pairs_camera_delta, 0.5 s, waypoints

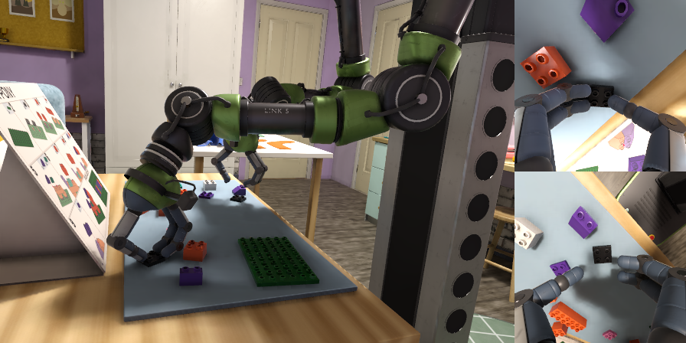R -51 33 922, -8 97 21, 92 16 -37, 42, tips 0 -30 130, 12 29 131, -12 29 131. L -168 138 573, -8 97 21, -62 12 -78, 21, tips 0 19 128, 12 -20 131, -12 -20 131. Base. Camera 278, 7 -98 -21

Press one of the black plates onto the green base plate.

R: position x=+0 y=+0 z=+0 grip=-1 thumb thumb_x=+0 thumb_y=+0 thumb_z=+0 index index_x=+0 index_y=+0 index_z=+0 middle middle_x=+0 middle_y=+0 middle_z=+0 | L: position x=+0 y=-6 z=-1 grip=-15 thumb thumb_x=+0 thumb_y=-5 thumb_z=-2 index index_x=+0 index_y=+4 index_z=-2 middle middle_x=+0 middle_y=+4 middle_z=-2 | base forward=+0 left=+0 turn_left=+0.0
